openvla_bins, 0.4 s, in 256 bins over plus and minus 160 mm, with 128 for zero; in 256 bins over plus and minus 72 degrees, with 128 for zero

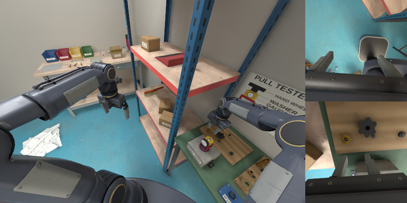R 383 178 677, 0 75 66, 43 59 -68, 42. L -180 61 532, 0 75 66, 95 22 -24, 110. Base. Camera 667, 0 -75 -66

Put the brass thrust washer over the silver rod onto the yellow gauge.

143 127 164 128 128 128 97 128 128 128 128 128 128 255 128 128 128
